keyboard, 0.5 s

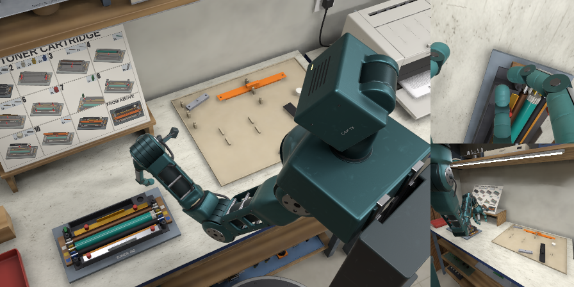R -139 1151 734, 7 100 3, 27 1 -96, 52, tips 0 -72 153, 13 8 153, -13 8 153. Base. Camera 1252, 2 80 60, 100 -3 0

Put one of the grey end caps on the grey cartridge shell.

> d73 w108 e10 j1
